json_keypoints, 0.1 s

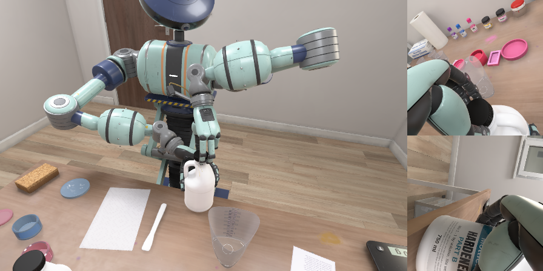R 418 188 824, 77 40 -50, -46 89 0, 84, tips 15 -4 125, 21 95 126, 4 97 125, -12 96 121. L 427 194 952, 0 -1 -100, -85 -53 0, 34, tips 16 -22 124, 24 -72 125, 6 -70 125, -10 -44 55. Camera 943 304 1348, -83 -17 -53, -23 97 5
{"right": {"points": [325.4, 140.9, 884.6, 441.4, 142.0, 824.0, 393.7, 234.9, 824.3], "thumb": [15.2, -3.6, 124.5], "index": [20.8, 95.1, 125.6], "middle": [4.0, 96.5, 125.5], "ring": [-12.3, 96.1, 121.4]}, "left": {"points": [426.7, 194.4, 1071.7, 404.1, 179.3, 951.8, 449.7, 208.0, 951.7], "thumb": [15.7, -22.4, 124.4], "index": [24.1, -72.2, 125.3], "middle": [5.6, -70.4, 124.6], "ring": [-10.1, -43.6, 55.3]}}

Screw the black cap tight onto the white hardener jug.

{"right": {"points": [325.9, 141.0, 884.2, 438.5, 149.0, 823.7, 397.5, 228.5, 824.1], "thumb": [15.3, 28.4, 124.5], "index": [20.9, 76.7, 126.2], "middle": [3.8, 86.1, 125.1], "ring": [-12.5, 90.6, 122.3]}, "left": {"points": [425.9, 196.1, 1069.8, 406.9, 192.0, 949.8, 445.7, 197.0, 949.9], "thumb": [16.8, -49.7, 116.4], "index": [22.6, -60.0, 122.3], "middle": [5.6, -59.5, 121.3], "ring": [-10.1, -43.7, 55.4]}}
